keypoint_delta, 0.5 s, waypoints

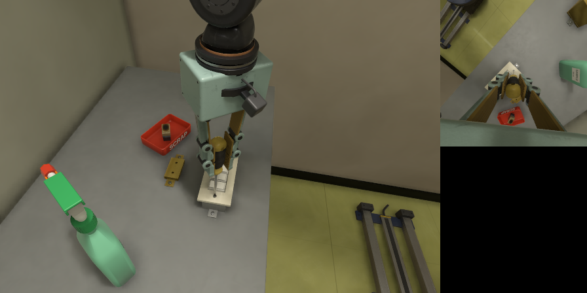R 19 429 350, 0 100 0, -89 0 -46, 31. Base. Camera 631, 4 74 67, 100 -5 0

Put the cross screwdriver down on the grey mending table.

R526470596444495429495488466 B500500500
